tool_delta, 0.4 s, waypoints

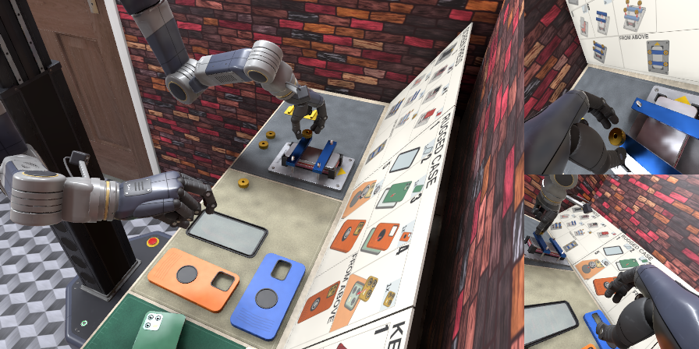R -132 493 468, 51 85 15, 81 -53 24, 37, tips 15 20 125, 24 73 125, 6 73 125, -10 40 66, -21 39 59. L 95 566 811, 0 100 -1, -83 0 -55, 35, tips 14 -22 124, 23 -71 125, 6 -72 125, -10 -40 66, -22 -39 60. Base. Camera 635, -2 66 75, 100 3 0

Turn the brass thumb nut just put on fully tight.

R500500500500500500499t500500500r500501500l500500500 L500502500501499468500t500500500i500500500m500499500r500500500l500500500 B500500500
